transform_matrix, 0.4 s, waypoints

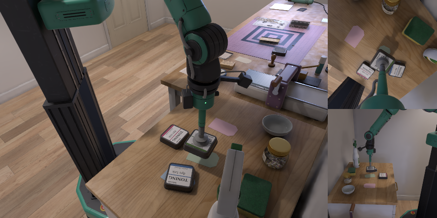R 375 -412 72, -1 0 -100, 0 -100 0, 0. Camera 281 -816 532, 1 77 -64, 99 -8 -8
matrix: 1.000 0.002 -0.007 0.375 0.002 -1.000 -0.001 -0.412 -0.007 0.001 -1.000 0.072; gripper: 0.000

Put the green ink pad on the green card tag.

matrix: 1.000 0.002 -0.002 0.382 0.002 -1.000 0.001 -0.412 -0.002 -0.001 -1.000 0.071
